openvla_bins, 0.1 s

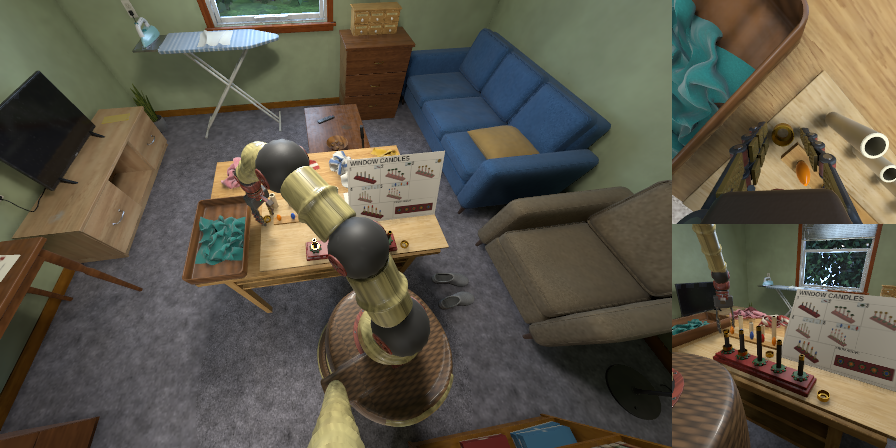R -327 -35 1053, 0 52 85, 55 -71 44, 52. Camera 925, 1 -52 -86

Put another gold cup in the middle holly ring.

128 128 128 128 128 128 100
